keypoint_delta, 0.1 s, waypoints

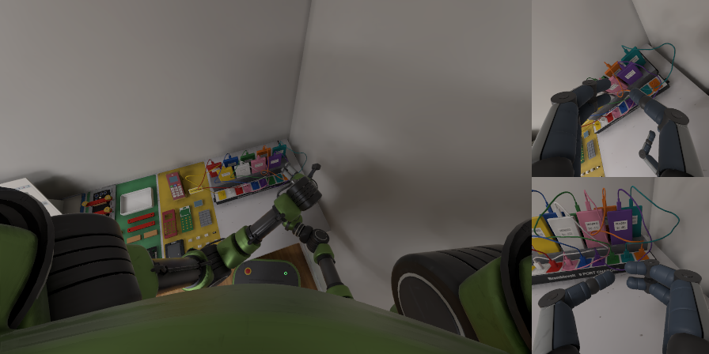R 86 847 337, -23 18 96, 97 0 23, 13, tips 0 -15 129, 12 14 131, -12 15 131. L 100 660 382, -27 53 80, 77 62 -16, 25, tips 0 22 146, 12 -21 147, -12 -21 147. Base. Head 3 62. Camera 953, 0 88 47, 100 0 0

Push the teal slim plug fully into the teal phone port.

done
